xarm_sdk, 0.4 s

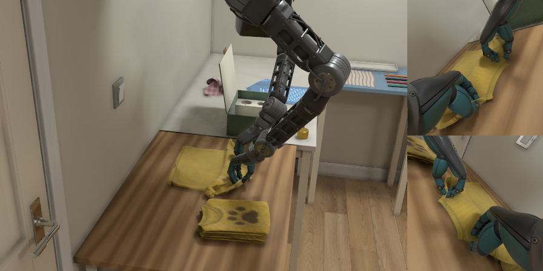R 24 -72 15, 1 1 -100, 89 46 1, 14, tips 15 34 123, 21 62 125, 4 64 125, -12 62 121. L 27 90 14, 0 -1 -100, -83 56 0, 0, tips 16 -45 120, 21 -59 124, 4 -61 123, -12 -60 122. Base. Camera -72 1683 965, 14 -89 -44, -99 -16 2
right.set_servo_cartesian([23.8, -72.4, 15.4, 179.5, -0.1, 117.5])
right.set_gripper_position(125)
right.move_thumb(15.4, 33.9, 123.3)
right.move_index(21.0, 62.3, 124.8)
right.move_middle(4.1, 63.8, 124.7)
right.move_ring(-12.2, 61.7, 121.3)
left.set_servo_cartesian([26.6, 90.2, 14.1, -179.8, -0.7, -124.4])
left.set_gripper_position(0)
left.move_thumb(16.1, -45.2, 120.0)
left.move_index(20.6, -59.0, 123.8)
left.move_middle(3.8, -60.5, 123.2)
left.move_ring(-12.4, -60.4, 121.5)
base.move(0.0, 0.0, 0.0)

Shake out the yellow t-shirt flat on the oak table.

right.set_servo_cartesian([23.3, -74.1, 13.3, 179.8, 0.0, 117.4])
right.set_gripper_position(0)
right.move_thumb(19.9, 68.1, 107.3)
right.move_index(19.8, 41.7, 117.0)
right.move_middle(4.1, 54.6, 121.2)
right.move_ring(-12.2, 59.8, 121.3)
left.set_servo_cartesian([26.3, 90.7, 12.2, -180.0, -0.6, -124.4])
left.move_thumb(17.3, -53.6, 116.4)
left.move_index(20.1, -49.6, 121.0)
left.move_middle(3.9, -57.8, 123.1)
left.move_ring(-12.5, -57.4, 121.5)
